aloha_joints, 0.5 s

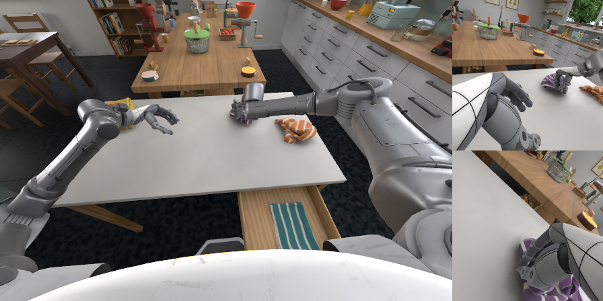R joints 74 43 -93 85 46 -43 70, 777 -129 857, 0 0 -100, 98 22 0, 0, tips 18 47 132, 24 60 135, 6 60 134, -11 57 132. L joints 24 51 -20 124 67 -59 55, 595 173 987, -12 -70 -71, -99 17 0, 49, tips 13 -18 134, 25 -83 136, 6 -84 135, -11 -84 131. Torso joints 725. Base. Camera 130 -5 1415, 60 -5 -80, -9 -100 0
[0.418, 0.887, -0.344, 2.157, 1.165, -1.023, 0.965, 0.47, 0.013, -0.018, 0.134, 0.025, -0.083, 0.136, 0.006, -0.084, 0.135, -0.011, -0.084, 0.131, 1.294, 0.745, -1.625, 1.488, 0.798, -0.758, 1.230, 0.00, 0.018, 0.047, 0.132, 0.024, 0.060, 0.135, 0.006, 0.060, 0.134, -0.011, 0.057, 0.132, 0.725, 0.000, 0.000, 0.000]

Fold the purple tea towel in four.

[0.418, 0.887, -0.343, 2.158, 1.165, -1.023, 0.966, 0.47, 0.013, -0.019, 0.134, 0.025, -0.083, 0.136, 0.006, -0.083, 0.135, -0.011, -0.084, 0.132, 1.312, 0.788, -1.603, 1.546, 0.845, -0.750, 1.231, 0.00, 0.019, 0.059, 0.127, 0.023, 0.051, 0.131, 0.006, 0.058, 0.133, -0.011, 0.057, 0.132, 0.724, 0.000, 0.000, 0.001]
